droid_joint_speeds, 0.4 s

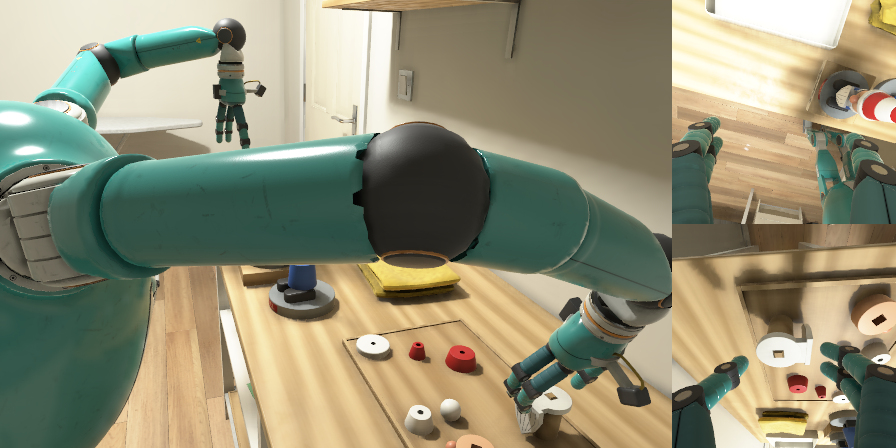R joints 114 83 -120 69 -36 61 0, 559 -431 83, 13 37 -92, -97 22 -5, 75, tips 0 -46 145, 12 46 146, -12 47 147. L joints 112 97 -72 105 -70 102 -54, 432 376 262, 0 0 -100, 0 -100 0, 126, tips 0 75 145, 12 -74 147, -12 -74 147. Torso joints 435. Base. Camera 43 -727 499, 49 80 -35, 86 -51 3

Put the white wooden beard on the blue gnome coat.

[-0.08, -0.03, 0.01, 0.00, 0.01, -0.07, -0.01, 0.50, 0.000, 0.009, 0.000, 0.000, -0.010, 0.000, 0.000, -0.013, 0.000, 0.00, 0.00, 0.00, 0.00, 0.00, 0.00, 0.00, 0.00, 0.000, 0.000, 0.000, 0.000, 0.000, 0.000, 0.000, 0.000, 0.000, 0.000, 0.000, 0.000, 0.000]
